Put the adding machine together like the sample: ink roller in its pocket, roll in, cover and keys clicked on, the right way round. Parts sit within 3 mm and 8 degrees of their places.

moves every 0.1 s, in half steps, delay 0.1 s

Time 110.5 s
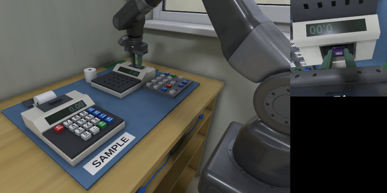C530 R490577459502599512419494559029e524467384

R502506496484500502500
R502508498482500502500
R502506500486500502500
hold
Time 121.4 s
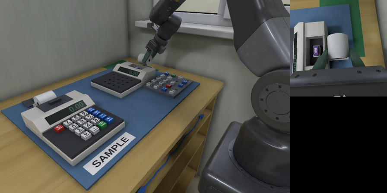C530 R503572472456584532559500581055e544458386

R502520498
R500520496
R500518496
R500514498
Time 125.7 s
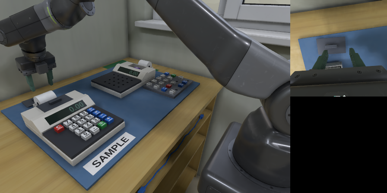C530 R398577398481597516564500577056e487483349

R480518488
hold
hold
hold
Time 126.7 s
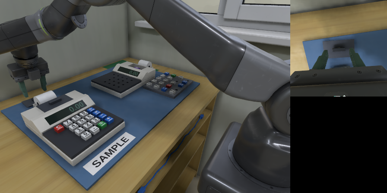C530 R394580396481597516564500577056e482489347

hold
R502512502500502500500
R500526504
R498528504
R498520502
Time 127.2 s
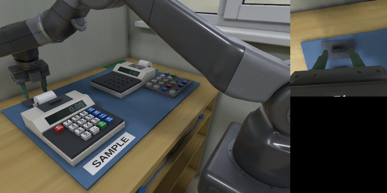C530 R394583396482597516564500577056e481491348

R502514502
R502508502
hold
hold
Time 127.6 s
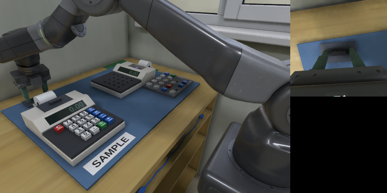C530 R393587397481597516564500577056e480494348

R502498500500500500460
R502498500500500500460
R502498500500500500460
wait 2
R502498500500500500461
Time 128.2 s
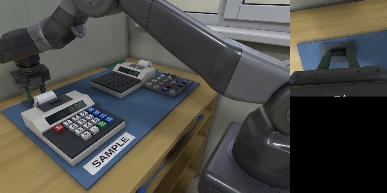C530 R393587397482597516564500577039e480494348

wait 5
R504486500
R506472502498502500500
R524452514500510500500
R546442530500520500500
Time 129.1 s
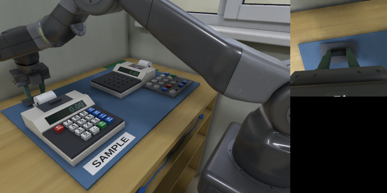C530 R394585397482597516565500576039e481493348

R578444550500532500500
R602456567500544500500
R614466575500550500500
R618474575500552500500
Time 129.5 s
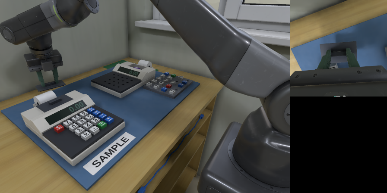C530 R409574407486597520580500559039e490480352

R618480575500552500500
R618484575500550498500
R618484575500550498500
R618484575500552500500
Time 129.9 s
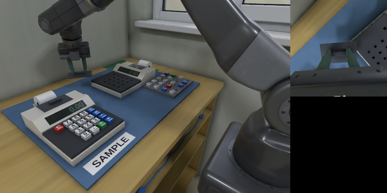C530 R434570424494597523597500525039e501469359

R618484573500552500500
R618484573502552498500
R618484573502552498500
R618488573500552500500
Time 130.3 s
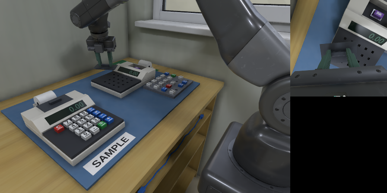C530 R459566440503597524599500486039e511464367

R616494571500550500500
R608500567500548500500
R584512550500536498500
R556520532502524498500
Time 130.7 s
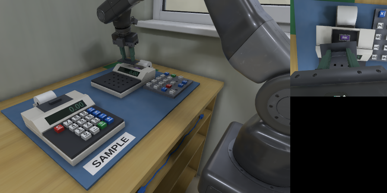C530 R484565456511597521587500450039e521463376

R526516514
R508504502500504500500
R500498498
hold
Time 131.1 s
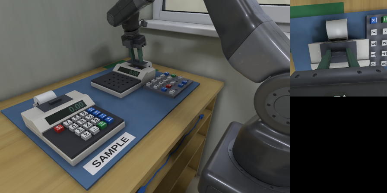C530 R491569460515597519581500441039e522465380

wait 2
R500498496
R500498494
hold
R500498498
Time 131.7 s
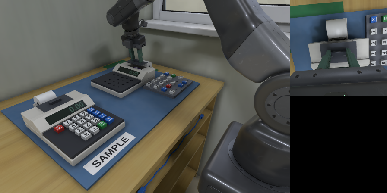C530 R491569460514597519580500441039e522465380

hold
hold
R500510498
R500522498500498500500
R500524498
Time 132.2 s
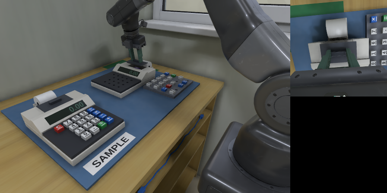C530 R491570460514597519580500441039e522465380

R502516498
R502514498
R502516498
R500518498
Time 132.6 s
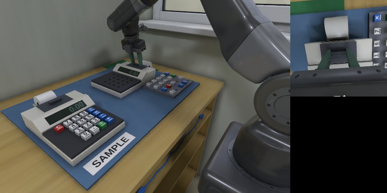C530 R491574460514597519581500441039e521467381

R500524498
hold
R502520498
R502508498
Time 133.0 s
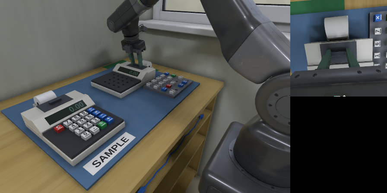C530 R491574460514597520581500441039e520468382

R502496498
R502492498
hold
hold
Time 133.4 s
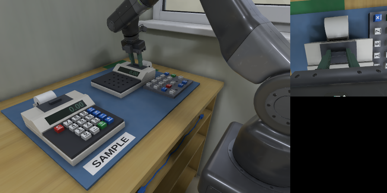C530 R491574460514597520581500441039e521467381

R502494498500500500513
R502498498
hold
hold
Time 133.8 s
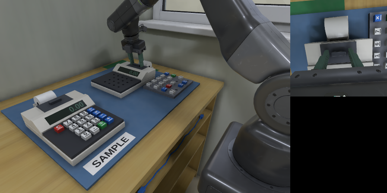C530 R491574460514597520581500441052e521467381

hold
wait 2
R500486498
R502472496500498500500
R512454486498486502500
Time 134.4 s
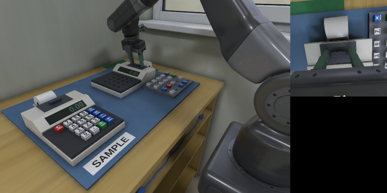C530 R491573460515597519581500441052e521467381

R524446474496470504500
R540460460494452504500
R552488446490436504478
R558508440488428502500
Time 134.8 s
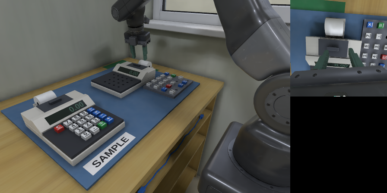C530 R496564455508598519592500460052e528458375

R560514438488426502500
R560514438488426500500
R560514438488426498500
R560516438490426496500
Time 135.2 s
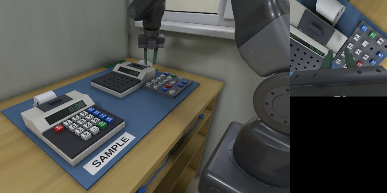C530 R508567442498599512599500513030e538450370

R562518438490426494500
R562524438490428492500
R560534442490432492500
R544546458494450494500
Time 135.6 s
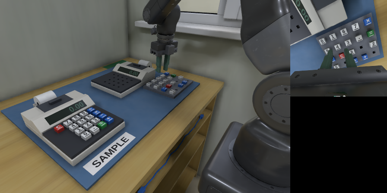C530 R521571429498600504578500563030e544446367

R526552476496472496500
R510534488498488498500
hold
R500498498
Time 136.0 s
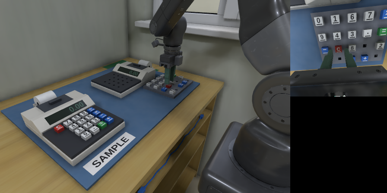C530 R528581423500600500559500581030e543448370

hold
R500500498
R502508498
R502516498
R502518498
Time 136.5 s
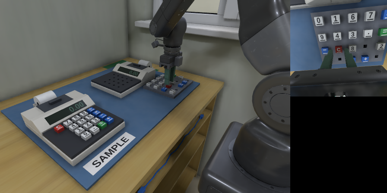C530 R528581423500600500559500581030e543448370

R500516498
R500510498
R500506498
hold
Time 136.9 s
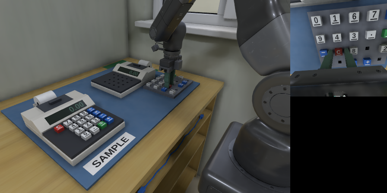C530 R528585423500600500559500581030e541450372

hold
R502498498500500500470
hold
hold
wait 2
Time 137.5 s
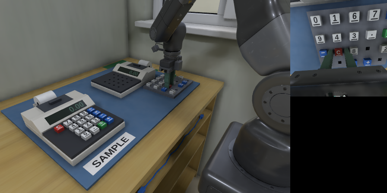C530 R528585423500600500559500581026e541450373

hold
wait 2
R500488498
R498474500
R492450502502504500500
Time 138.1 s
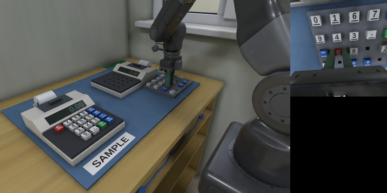C530 R528585423500600500559500581019e541450372

R482432504500514500500
R452428514500534500500
R424438526500552500500
R408460531500562500500
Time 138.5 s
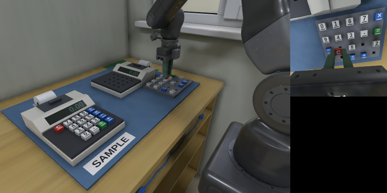C530 R523572425500600500569500572019e544445366

R406480533500566500500
R404492533500568502500
R404494533500568502500
R406494533502566500500
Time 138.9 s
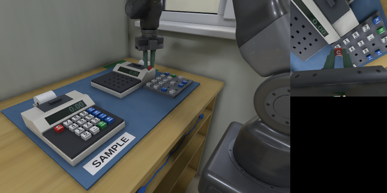C530 R502566432500600500595500532019e535450368

R406494533502566500500
R404494531500568502500
R406498533500568502500
R408512531502564500500
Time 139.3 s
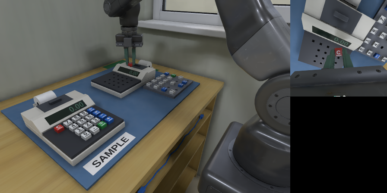C530 R482565439500600500598499482019e524459372

R416526528502560500500
R442540518500542502500
R472544510500522502500
R492528502
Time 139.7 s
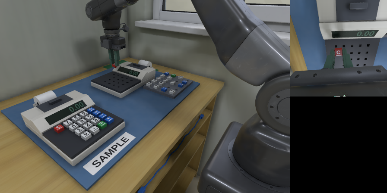C530 R464571445501600499583499444019e513471378

hold
R500498498
hold
R502502500
